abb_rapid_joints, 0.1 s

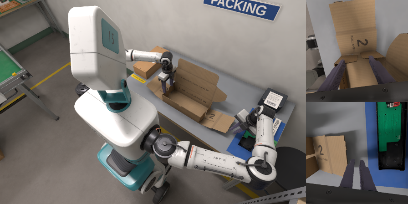R joints 91 72 -104 85 -74 75 -155, 453 -421 59, 1 25 -97, -27 -93 -24, 15. L joints 86 21 -88 87 -94 90 -25, 483 68 92, 0 0 -100, 100 -2 0, 69. Torso joints 332. Base. Camera -110 -385 976, 40 43 -81, 62 -78 -10
T_ROB_R: MoveAbsJ [91.3,72.3,-103.8,85.2,-74.0,74.6,-155.2], vmax, fine, tool0;
T_ROB_R: g_MoveTo 14.9;
T_ROB_L: MoveAbsJ [85.6,21.2,-88.5,87.3,-93.8,89.7,-25.2], vmax, fine, tool0;
T_ROB_L: g_MoveTo 69.2;
Set_torso [331.6];
Set_base [0.0,0.0,0.0];

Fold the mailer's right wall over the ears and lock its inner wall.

T_ROB_R: MoveAbsJ [89.0,71.1,-104.2,84.8,-74.6,71.7,-154.8], vmax, fine, tool0;
T_ROB_L: MoveAbsJ [84.2,20.8,-89.3,85.8,-93.9,88.9,-26.6], vmax, fine, tool0;
T_ROB_L: g_MoveTo 70.0;
Set_torso [330.7];
Set_base [0.1,0.0,0.0];
